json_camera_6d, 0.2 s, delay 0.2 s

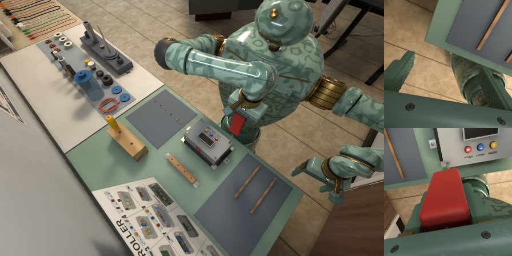R 169 -20 622, -1 51 86, -75 -57 33, 42. L 418 190 621, 0 51 86, -83 -48 29, 90. Base. Camera 1616, 0 -51 -86
{"right": {"position": [0.169, -0.020, 0.622], "rotation": [-0.658, 0.643, -0.391, -0.753, -0.568, 0.333], "gripper": 0.042}, "left": {"position": [0.418, 0.190, 0.621], "rotation": [-0.558, 0.714, -0.423, -0.830, -0.479, 0.286], "gripper": 0.090}, "base": [0.000, 0.000, 0.000]}

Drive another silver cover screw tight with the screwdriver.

{"right": {"position": [0.168, -0.016, 0.626], "rotation": [-0.642, 0.660, -0.391, -0.767, -0.552, 0.327], "gripper": 0.032}, "left": {"position": [0.418, 0.191, 0.620], "rotation": [-0.558, 0.714, -0.423, -0.830, -0.479, 0.286], "gripper": 0.090}, "base": [0.000, 0.000, 0.000]}
